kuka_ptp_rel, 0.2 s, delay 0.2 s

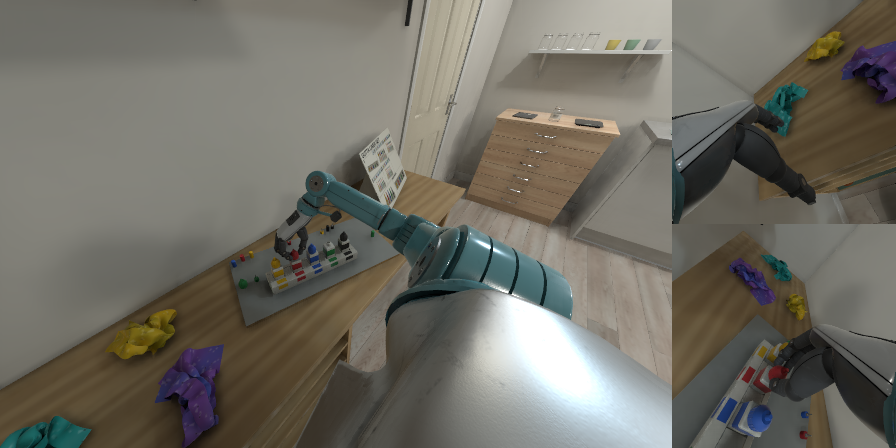R joints 22 55 0 88 84 -83 -56, 457 -425 890, -1 -1 -100, 56 83 -1, 18, tips 15 31 124, 24 63 125, 6 64 125. L joints 12 9 -17 144 0 -114 19, 373 179 914, -6 0 -100, -100 0 6, 96, tips 15 12 123, 21 -106 124, 4 -106 125. Torso joints 301. Base. Head -60 38. Camera 113 -75 1370, 39 -68 -61, -87 -50 0

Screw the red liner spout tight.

R: PTP_REL {A1 -4.03, A2 -3.39, A3 1.75, A4 9.18, A5 -19.16, A6 -0.26, A7 28.52}
R: GRIP(3.1)
L: PTP_REL {A1 -0.23, A2 0.06, A3 0.04, A4 -0.17, A5 0.03, A6 0.35, A7 0.01}
SET_torso({t1 1.1})
